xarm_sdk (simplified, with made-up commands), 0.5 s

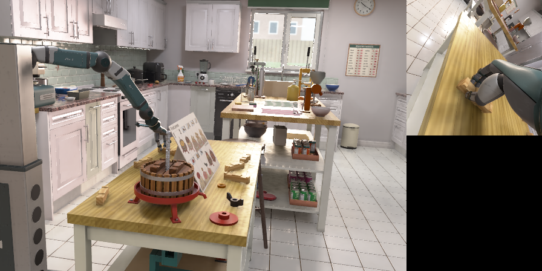R 601 -455 28, -7 -13 -99, 87 -49 0, 18, tips 15 32 123, 22 64 125, 4 65 125. Base. Camera -1324 -928 531, 97 13 -21, 14 -99 4
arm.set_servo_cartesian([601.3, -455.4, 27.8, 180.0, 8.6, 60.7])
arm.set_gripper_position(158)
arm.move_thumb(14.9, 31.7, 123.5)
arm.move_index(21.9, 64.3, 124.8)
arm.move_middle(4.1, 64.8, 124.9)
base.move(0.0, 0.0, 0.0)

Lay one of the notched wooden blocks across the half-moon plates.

arm.set_servo_cartesian([598.2, -454.5, 51.0, 180.0, 8.6, 60.7])
arm.set_gripper_position(26)
arm.move_thumb(18.2, 57.6, 113.5)
arm.move_index(20.3, 46.5, 118.8)
arm.move_middle(4.1, 53.8, 120.9)
base.move(-0.1, 0.0, 0.0)
